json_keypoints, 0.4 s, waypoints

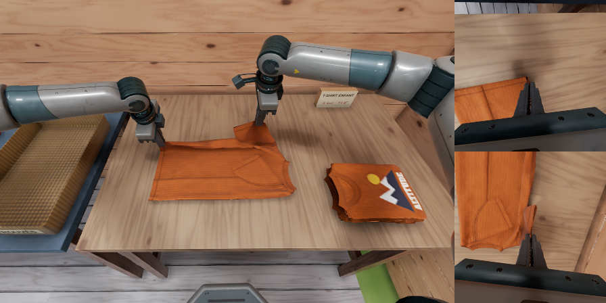R 666 -123 942, 21 0 -98, 98 1 21, 3. L 647 228 861, 24 0 -97, 97 0 24, 3. Base. Camera 133 -1 1440, 63 -1 -78, -2 -100 0
{"right": {"points": [641.4, -122.8, 1059.1, 654.7, -122.8, 939.2, 677.6, -122.5, 944.1]}, "left": {"points": [618.4, 227.6, 977.8, 658.4, 227.9, 864.0, 635.9, 227.8, 858.5]}, "base": [0.0, 0.0, 0.000]}

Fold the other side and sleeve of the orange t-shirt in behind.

{"right": {"points": [578.4, -123.6, 1062.4, 599.2, -122.9, 943.5, 624.0, -122.7, 950.6]}, "left": {"points": [589.4, 228.2, 977.4, 639.9, 228.4, 867.8, 615.6, 228.3, 859.6]}}
